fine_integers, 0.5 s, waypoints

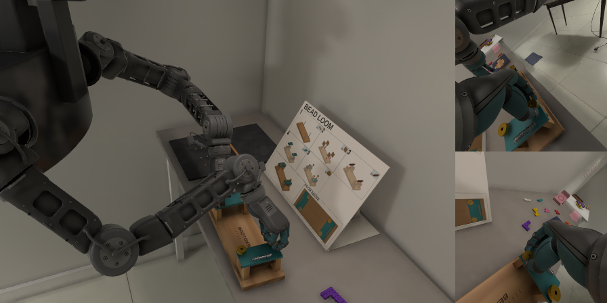R 611 -67 96, 1 0 -100, 82 -57 1, 17, tips 15 28 124, 25 60 125, 6 60 125, -10 43 56. L 439 72 95, -1 1 -100, -29 96 1, 18, tips 15 -28 125, 24 -61 126, 6 -63 125, -10 -43 56. Base. Camera 586 -791 866, -11 82 -56, 99 14 0
61060,-6661,9580,27846,14482,144,1675,1513,2810,12383,2502,5967,12546,621,6002,12535,-990,4282,5569,43935,7201,9514,4559,-31007,-183,1812,1453,-2845,12451,2364,-6055,12609,626,-6259,12502,-1031,-4316,5597,0,0,0

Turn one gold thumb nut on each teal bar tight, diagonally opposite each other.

61069,-6698,9687,26984,16023,154,171,2208,4234,11996,2179,4900,12154,622,5658,12442,-987,4257,5603,43938,7195,9522,4575,-31008,-183,273,1777,-4275,12042,2175,-5066,12293,611,-5597,12225,-1030,-4325,5600,3,0,0
